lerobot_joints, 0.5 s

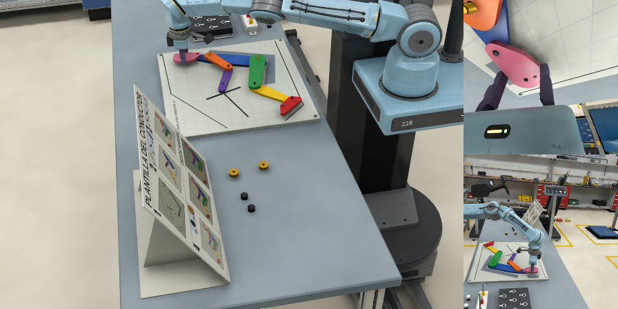R joints 102 75 -48 48 24 86 -60, -266 -618 35, 0 1 -100, 98 -21 0, 57. Torso joints 514. Base. Camera 1469 -710 1061, -76 10 -64, 17 98 -5
{"j1.pos": 102.3, "j2.pos": 75.3, "j3.pos": -47.7, "j4.pos": 47.6, "j5.pos": 23.7, "j6.pos": 85.9, "j7.pos": -60.3, "grip.pos": 79, "t1.pos": 513.7, "forward.pos": 0.0, "left.pos": 0.0, "turn_left.pos": 0.0}

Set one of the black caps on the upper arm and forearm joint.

{"j1.pos": 102.1, "j2.pos": 75.0, "j3.pos": -47.7, "j4.pos": 47.9, "j5.pos": 23.5, "j6.pos": 86.0, "j7.pos": -60.4, "grip.pos": 85, "t1.pos": 513.7, "forward.pos": 0.2, "left.pos": 0.0, "turn_left.pos": 0.0}
